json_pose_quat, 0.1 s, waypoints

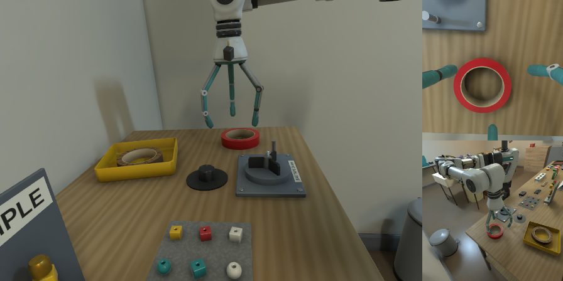R 622 -211 71, 0 0 -100, 98 20 0, 114, tips 0 -63 199, 54 31 199, -55 32 199. Base. Camera 184 258 270, 70 -62 -37, -68 -73 -8
{"arm": {"position": [0.622, -0.211, 0.071], "rotation": [0.001, -0.633, -0.774, -0.002], "gripper": 0.114, "thumb": [0.000, -0.063, 0.199], "index": [0.054, 0.031, 0.199], "middle": [-0.055, 0.032, 0.199]}, "base": [0.000, 0.000, 0.000]}

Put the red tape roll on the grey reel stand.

{"arm": {"position": [0.614, -0.231, 0.067], "rotation": [0.000, -0.630, -0.776, -0.002], "index": [0.055, 0.031, 0.200], "middle": [-0.055, 0.032, 0.200]}, "base": [0.000, 0.001, 0.000]}
